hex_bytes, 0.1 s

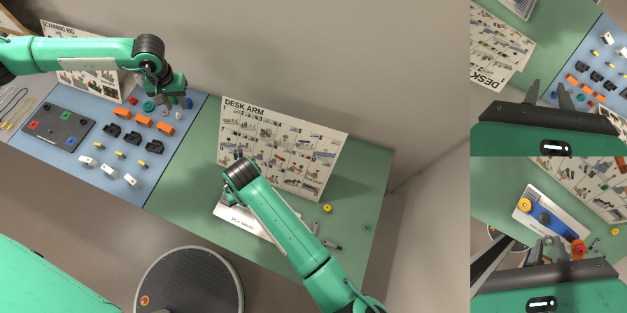R -50 787 222, 0 100 0, 94 0 34, 25. L -259 647 492, 0 100 0, -100 0 5, 37. Base. Camera 968, -10 90 42, 99 11 0

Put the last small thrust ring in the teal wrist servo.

706888796800800800FFC8027FC7FF800800800AAF800800800
